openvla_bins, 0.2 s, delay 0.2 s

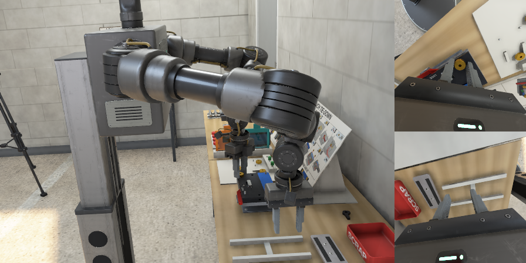R 235 247 920, 6 94 32, -100 7 -1, 46. L 155 148 1276, 6 95 32, 72 -26 65, 29. Base. Camera 637, -6 -95 -32

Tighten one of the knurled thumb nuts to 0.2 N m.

128 128 128 128 128 128 108 128 128 128 129 149 135 0 128 128 128
